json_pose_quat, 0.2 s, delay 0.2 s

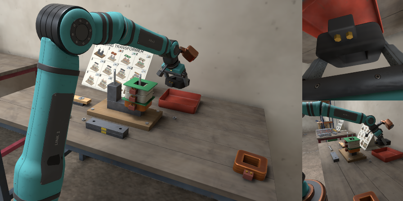R 875 -64 141, 56 -6 -83, 11 99 0, 104. Camera -224 -523 520, 81 44 -39, 51 -86 8
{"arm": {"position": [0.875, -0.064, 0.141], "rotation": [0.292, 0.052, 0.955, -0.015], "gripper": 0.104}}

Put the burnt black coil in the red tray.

{"arm": {"position": [0.916, -0.093, 0.107], "rotation": [0.294, 0.073, 0.953, -0.024], "gripper": 0.094}}
